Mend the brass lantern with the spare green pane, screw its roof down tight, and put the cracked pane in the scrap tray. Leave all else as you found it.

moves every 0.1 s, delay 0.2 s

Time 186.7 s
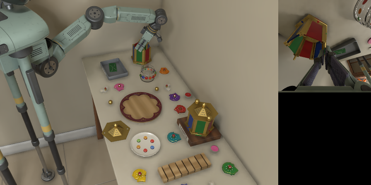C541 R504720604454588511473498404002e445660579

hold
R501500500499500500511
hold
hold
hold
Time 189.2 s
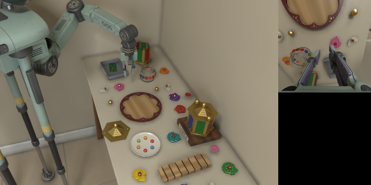C541 R488719536504599512400504500027e423656592

R485507436505535491500e537511484
R486507435507534491500e547513477
R487507437508533490500e547500466
R486507438510532490504e550495455
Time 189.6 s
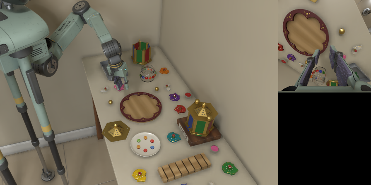C541 R482722508524596511415516550030e438659584

R485506437512532490500e552494443
R485506437514532490500e554503433
R487505442514528491500e545502429
R488505450512523493500e531495434
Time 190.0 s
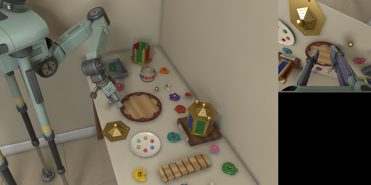C541 R476725481544589511451514586034e460657560

R492503466509516495500e516492452
R495502479506510496500
R498501490502505498500
R499500497500502500500
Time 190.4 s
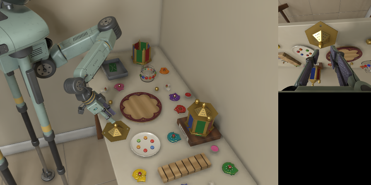C541 R471727463556582510481501598034e469655537

R500500500
hold
R501501500
R502505501
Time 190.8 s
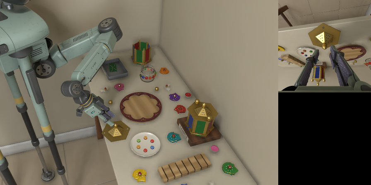C541 R471727461557582509483500599034e469655537

R505511501
R508517502
R509519502
R508516502
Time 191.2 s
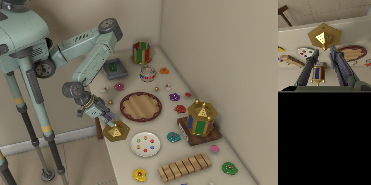C541 R472730461557582509483501599034e470657537

R506511501
R504505501
hold
hold
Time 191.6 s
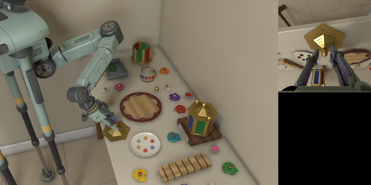C541 R475736462557582509483500599034e470659538

R500500500500500500474
hold
hold
hold
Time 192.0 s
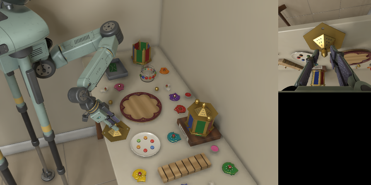C541 R476737462557582509483501599028e470659538

hold
hold
hold
hold
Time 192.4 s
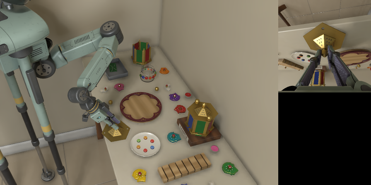C541 R476737462557582509483501599018e470659538

hold
hold
R500493500
R500485500
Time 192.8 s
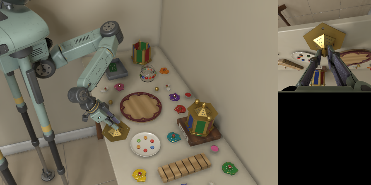C541 R476737462557582509483501599018e470659538

R500475501
R501469506500498501500
R505472524499493502500e485491531
R509480544497488504500e477498550
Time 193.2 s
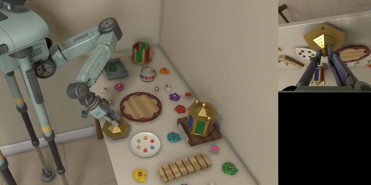C541 R476727463556582510482501598018e468654541

R512486557496484505500e470504560
R513488561496482505500e465506559
R513489562497482504500e462506553
R513489562498481504500e461504546
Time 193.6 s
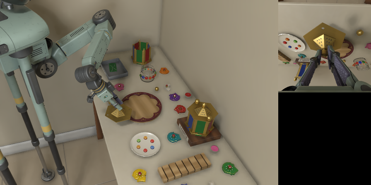C541 R481720485547587516462504592018e455656565

R513488562499481504500e461504539
R513488562500481504500
R513488563500481503500
R512488561500481502500
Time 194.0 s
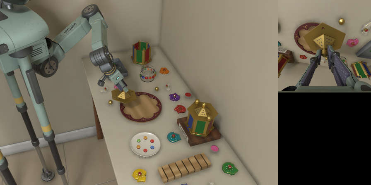C541 R486715512536590525437503578018e438658583

R512488561501482502500
R513488560501482502500
R514488562502481501500e479501510
R513489560503481501500e484498506
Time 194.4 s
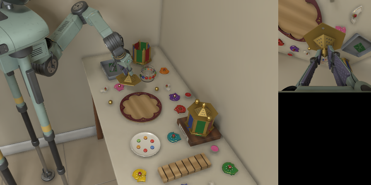C541 R492710539524591533418500557018e424657592

R513488560503481501500e487495503
R513487560504482500500e490494502
R513487562505482499500
R513488560505482499500
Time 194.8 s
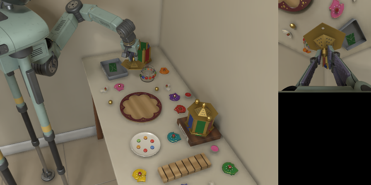C541 R498705566512590542405497532018e418657594

R513488560506482499500
R514488561506482499500
R514488562507482498500
R513491557507484497500
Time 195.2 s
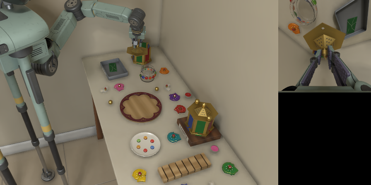C541 R503700593499587549400497505018e419654593

R511502548507487498500
R509515534506491498500
R506520517504495499500
R503517504
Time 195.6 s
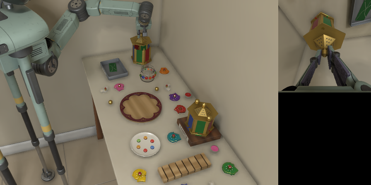C541 R507701614491583555401500484018e423656591

R502509498
hold
hold
hold
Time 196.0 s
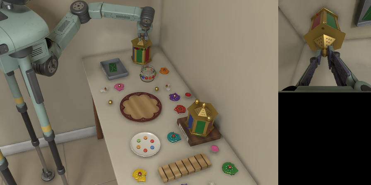C541 R508705615490582556402500483018e424658592

hold
hold
R500499499
Re500504501
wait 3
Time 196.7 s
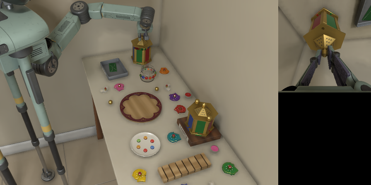C541 R508705614490582556402500483018e425659592

R500503500
R500506500501501499500
R500507501
R499506500
R500504500
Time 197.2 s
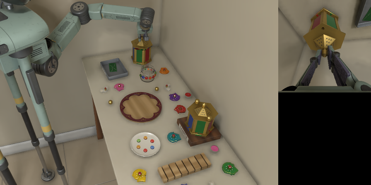C541 R508707615492582557401501484018e424660592

hold
hold
hold
R500502499
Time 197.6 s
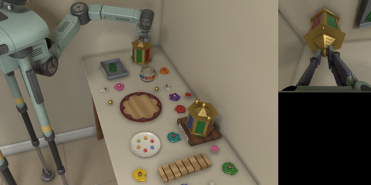C541 R508709615492582557401501484018e424660593

R500505499
R500506500
R500505500
R500503500
hold
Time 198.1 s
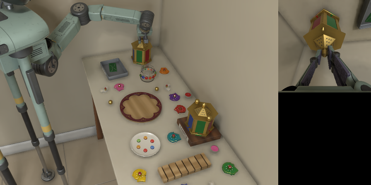C541 R508711615492582557401501484018e424661593

hold
R500501500500500500518
hold
hold
hold
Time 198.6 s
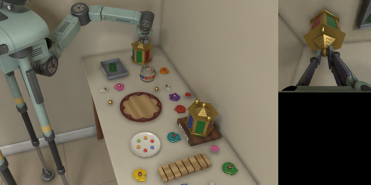C541 R508711615491582557401501484021e424661593

hold
hold
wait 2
R500493500
R500486498500499499500
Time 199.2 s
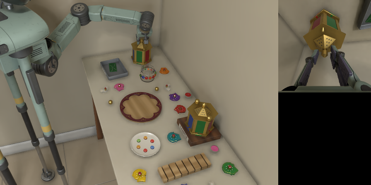C541 R508711615491582557401501484036e424661593

R502481491498495496500
R506482480496490493500
R511496462493481488500
R515512448491473483500
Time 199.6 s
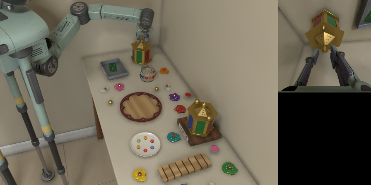C541 R509705612492583555402505478036e425658591

R517519441489469482500e519506492
R518520439488467483500e519505491
R517518440488466485500
R517520439488465486500
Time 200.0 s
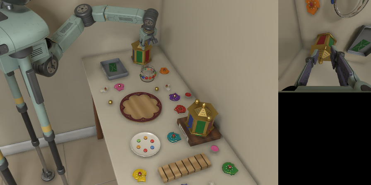C541 R515710590494592540422520441036e433661588

R517520440488465488500e518505489
R518519440487465490500e517503488
R518518440486465492500
R517521442487466493500
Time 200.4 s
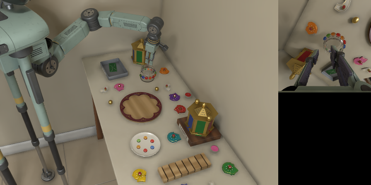C541 R523718563497598520467518407036e442665583

R513527456490473496500
R509531470492481498500
R505528485496490498500
R501521495
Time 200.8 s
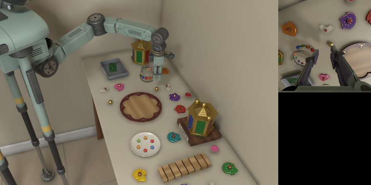C541 R529728541499600503511503401036e449673580

R499510500
R500503501499500500500
hold
hold
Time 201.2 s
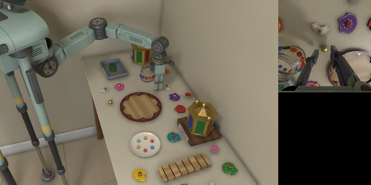C541 R529736538500600500517500401036e449676580

R500506501
R500512502
R500514502
R500512501
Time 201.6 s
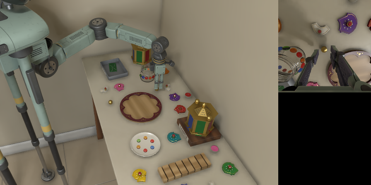C541 R530737539500600500517500401036e449677580

R500507500
hold
hold
R500500500500500500474
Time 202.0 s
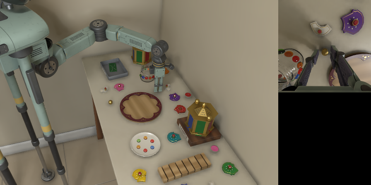C541 R530741539500600500517500401036e449679581

hold
hold
hold
hold
hold
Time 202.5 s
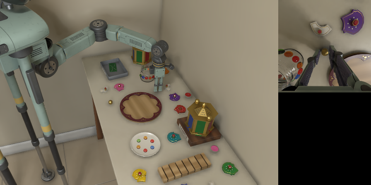C541 R530741539500600500517500401020e449679581

hold
hold
hold
hold
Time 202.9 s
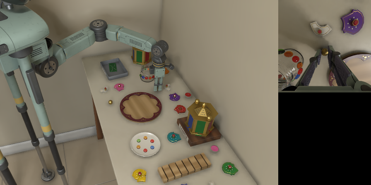C541 R530741539500600500517500401019e449679581

R500493500
R500485500
R499472502500497500500
R498462506500493500500
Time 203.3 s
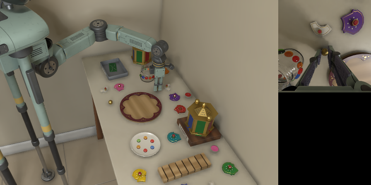C541 R530740539500600500517500401019e449677580

R496457514500485501500
R494456522500476501500
R491460532500464500500
R488468539500455500500
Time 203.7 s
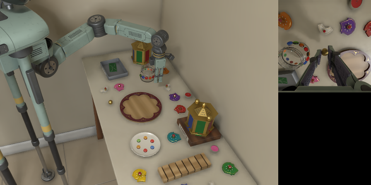C541 R528723543500600500533500406019e445668581

R487478544500450500500
R487485546500447501500
R487491546500447501500e480493510
R487494546501447500500
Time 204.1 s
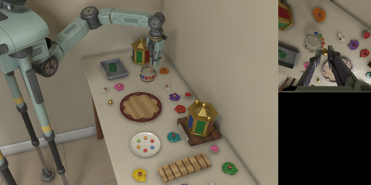C541 R523711560501600500585499448019e436660586

R487495546501447500500
R486495547500447500500
R486495546500448500500
R487496546500447500500
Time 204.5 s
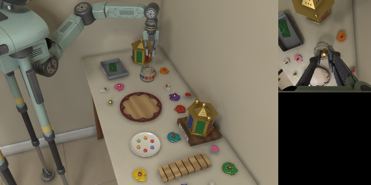C541 R518708580500600500597500524019e428657590

R489498540500453500500
R490502536501459500500
R494509521501475500500
R498512507
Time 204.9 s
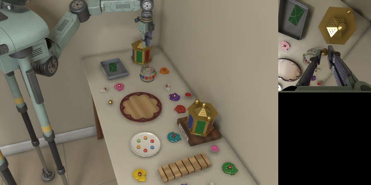C541 R513707599500600500556500583019e423655591

R500509500
R500503500500500500500
hold
hold
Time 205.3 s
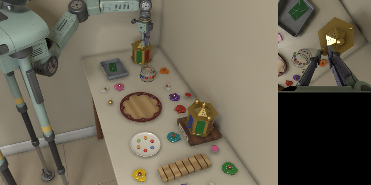C541 R512710603500600500543500590019e422656592

R500502499500499500500
R499505499500498500500
R499507499
R500507500
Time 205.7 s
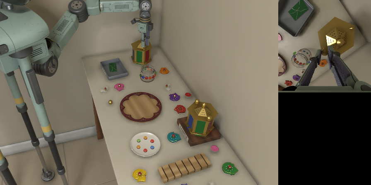C541 R511711602500600500542500591019e422656592

R500507500
R500506500
hold
hold
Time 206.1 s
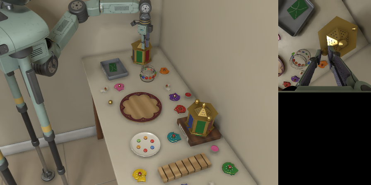C541 R511714602500600500541500591019e421658593

R500501500500524500500
R500501500500550500500
R500501500500560500500
R500501500500561500500
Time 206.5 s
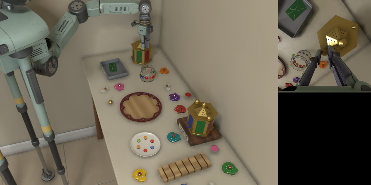C541 R511714602500600500561500579019e421659593

R500501500500561500500
R500501500500560500500
R500501500500560500500
R500501500500561500500
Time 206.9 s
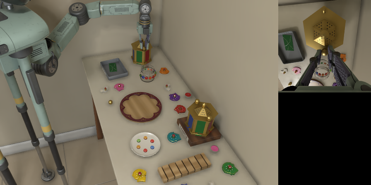C541 R511714602500600500600500501019e422662594

R500501500500560500500
R500501500500559500500
R500501500500560500500
R500501500500560500500
